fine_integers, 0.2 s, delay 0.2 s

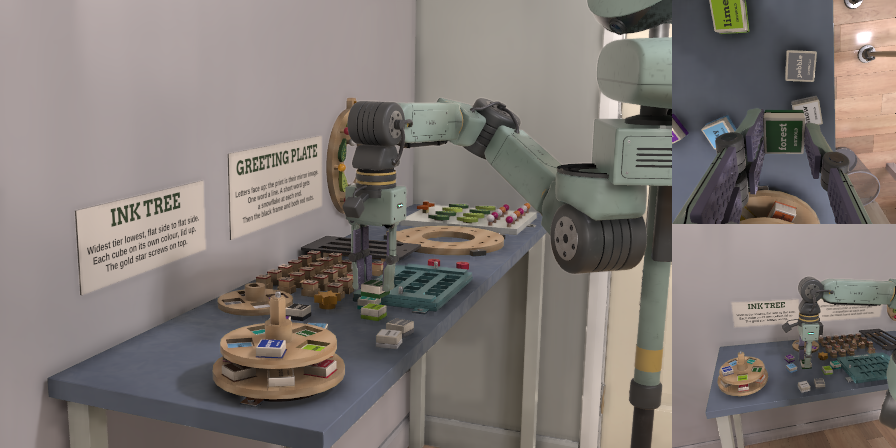R 569 17 105, 0 -1 -100, -92 39 0, 33. Camera 445 1316 450, 14 -97 -19, -99 -14 0
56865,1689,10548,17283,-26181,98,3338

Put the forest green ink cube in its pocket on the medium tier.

61826,10741,12169,15751,-27194,40,1759
